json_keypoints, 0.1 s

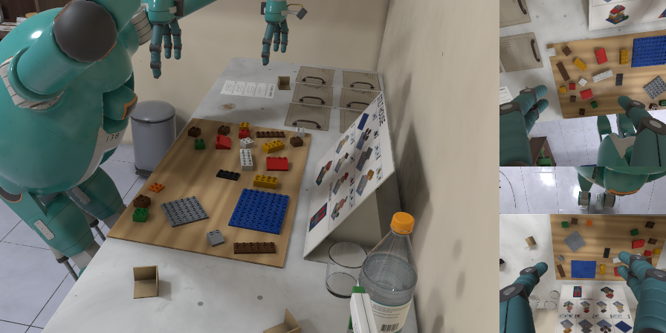R 328 -98 381, 0 0 -100, -11 99 0, 105, tips 0 -62 146, 12 60 147, -12 60 147. L 509 235 320, 0 0 -100, -13 -99 0, 105, tips 0 62 146, 12 -60 147, -12 -60 147. Base. Camera 738 -1040 739, -18 83 -52, 97 24 4
{"right": {"points": [327.4, -98.0, 501.5, 334.3, -160.2, 381.7, 321.0, -36.3, 381.3], "thumb": [0.0, -61.7, 145.5], "index": [11.5, 60.0, 146.7], "middle": [-11.5, 60.0, 146.7]}, "left": {"points": [509.0, 235.3, 439.6, 500.9, 173.6, 319.6, 517.0, 297.1, 319.6], "thumb": [0.0, 61.7, 145.9], "index": [11.5, -60.0, 146.9], "middle": [-11.5, -60.0, 146.9]}, "base": [0.0, 0.0, 0.000]}

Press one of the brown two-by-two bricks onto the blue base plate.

{"right": {"points": [319.3, -48.1, 459.8, 334.9, -100.4, 339.7, 304.1, 4.6, 339.9], "thumb": [0.0, -55.7, 145.5], "index": [11.5, 48.3, 146.7], "middle": [-11.5, 48.3, 146.7]}, "left": {"points": [528.8, 250.9, 383.9, 511.3, 199.2, 263.8, 546.3, 302.8, 263.9], "thumb": [0.0, 55.7, 145.9], "index": [11.5, -48.8, 146.9], "middle": [-11.5, -48.8, 146.9]}, "base": [-0.2, -0.1, 0.000]}
